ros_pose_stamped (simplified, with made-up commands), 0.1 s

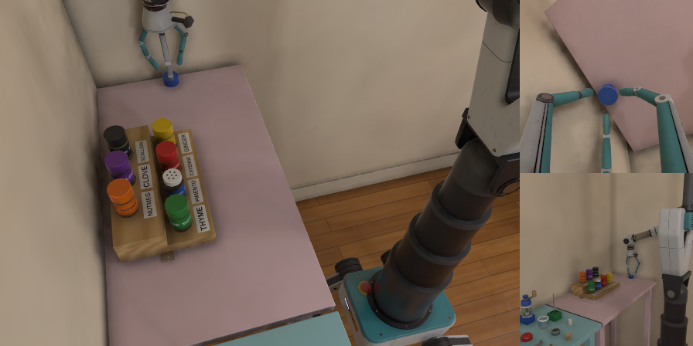R 565 -616 51, 0 -9 -100, 84 53 -4, 59, tips 0 -36 199, 31 18 200, -31 18 199. Base. Camera 528 386 796, -14 -60 -79, -98 22 0
pose: {position: {x: 0.5650, y: -0.6163, z: 0.0507}, orientation: {x: 0.481, y: 0.875, z: -0.038, w: 0.023}}
gripper: {position: 0.0588}
thumb: {thumb_x: 0.0000, thumb_y: -0.0356, thumb_z: 0.1993}
index: {index_x: 0.0309, index_y: 0.0182, index_z: 0.1998}
middle: {middle_x: -0.0309, middle_y: 0.0183, middle_z: 0.1993}
base: {forward: 0.0000, left: 0.0000, turn_left: 0.000}

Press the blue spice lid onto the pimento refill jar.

pose: {position: {x: 0.5649, y: -0.6152, z: 0.0394}, orientation: {x: 0.481, y: 0.875, z: -0.038, w: 0.023}}
gripper: {position: 0.0587}
thumb: {thumb_x: 0.0000, thumb_y: -0.0358, thumb_z: 0.1985}
index: {index_x: 0.0308, index_y: 0.0182, index_z: 0.1998}
middle: {middle_x: -0.0306, middle_y: 0.0184, middle_z: 0.1994}
base: {forward: 0.0000, left: -0.0001, turn_left: 0.000}
